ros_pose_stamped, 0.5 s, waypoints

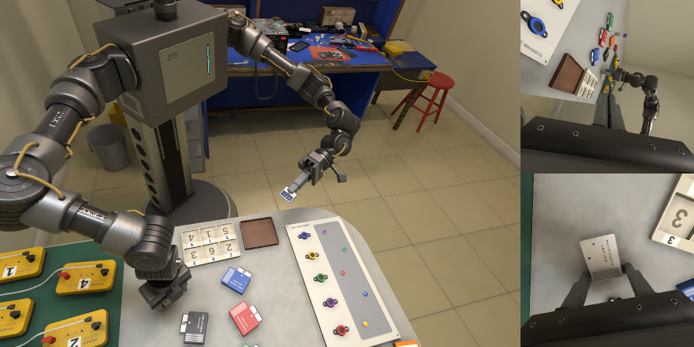R 498 -450 14, 0 0 -100, 11 99 0, 62. L 587 -47 158, -12 -95 -31, -5 -30 95, 2. Camera 785 -562 801, -35 58 -74, 79 60 9
right_pose: {position: {x: 0.4983, y: -0.4499, z: 0.0138}, orientation: {x: 0.056, y: 0.998, z: 0.001, w: 0.001}}
right_gripper: {position: 0.0622}
left_pose: {position: {x: 0.5865, y: -0.0466, z: 0.1584}, orientation: {x: 0.806, y: -0.056, z: -0.031, w: 0.589}}
left_gripper: {position: 0.0025}

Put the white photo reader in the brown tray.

right_pose: {position: {x: 0.4983, y: -0.4501, z: 0.0134}, orientation: {x: 0.056, y: 0.998, z: 0.001, w: 0.001}}
right_gripper: {position: 0.0372}
left_pose: {position: {x: 0.5867, y: -0.0466, z: 0.1583}, orientation: {x: 0.806, y: -0.056, z: -0.031, w: 0.589}}
left_gripper: {position: 0.0000}
